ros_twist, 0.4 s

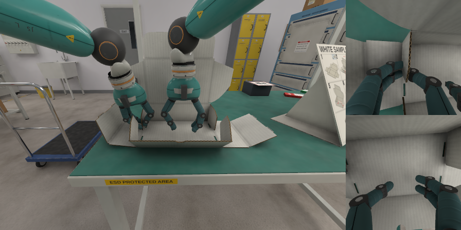R 533 -32 40, 0 -3 -100, -4 -100 3, 45, tips 0 -30 144, 12 33 146, -12 33 145. L 571 102 29, 29 -15 -95, -7 -99 14, 0, tips 0 7 145, 12 -6 144, -12 -7 146. Base. Head 0 26. Camera 198 0 238, 90 0 -43, 0 -100 0

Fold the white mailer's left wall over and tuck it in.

right_twist: {linear: {x: -0.020, y: -0.036, z: 0.111}, angular: {x: 0.33, y: -0.07, z: 0.02}}
right_gripper: {position: 0.035}
right_thumb: {thumb_x: 0.000, thumb_y: -0.032, thumb_z: 0.019}
right_index: {index_x: 0.000, index_y: 0.010, index_z: 0.008}
right_middle: {middle_x: 0.000, middle_y: 0.013, middle_z: 0.008}
left_twist: {linear: {x: 0.000, y: 0.000, z: 0.000}, angular: {x: 0.00, y: 0.00, z: 0.00}}
left_gripper: {position: 0.000}
left_thumb: {thumb_x: 0.000, thumb_y: 0.000, thumb_z: 0.000}
left_index: {index_x: 0.000, index_y: 0.000, index_z: 0.000}
left_middle: {middle_x: 0.000, middle_y: 0.000, middle_z: 0.000}
cmd_vel: {linear: {x: 0.000, y: 0.000}, angular: {z: 0.000}}
head: {pan: 0.00, tilt: 0.00}
